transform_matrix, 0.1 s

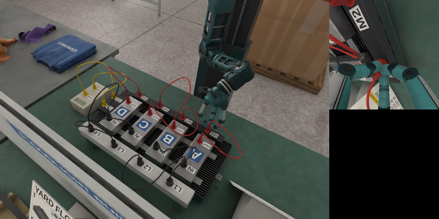R 362 154 111, 43 11 -89, -59 79 -18, 1, tips 0 -13 150, -1 0 148, -11 6 150. Base. Camera 902 279 769, -57 -36 -74, -56 83 3
matrix: -0.683 -0.589 0.432 0.362 -0.607 0.787 0.113 0.154 -0.407 -0.185 -0.895 0.111; gripper: 0.001; thumb: 0.000 -0.013 0.150; index: -0.001 0.000 0.148; middle: -0.011 0.006 0.150
base: 0.000 0.000 0.000

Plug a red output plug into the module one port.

matrix: -0.684 -0.591 0.428 0.366 -0.608 0.786 0.112 0.154 -0.402 -0.183 -0.897 0.102; gripper: 0.027; thumb: 0.000 0.012 0.134; index: -0.027 -0.015 0.121; middle: 0.021 -0.012 0.123
